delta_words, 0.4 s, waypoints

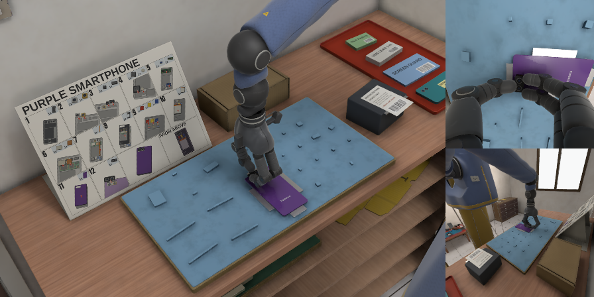R 4 991 959, 0 100 1, 58 1 -82, 9, tips 0 -17 159, 15 15 161, -15 14 160. Camera 1034, -5 68 73, 100 8 0

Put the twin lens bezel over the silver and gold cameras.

R down 10 tipaway 0 close 9t500505498i500497499m500497499
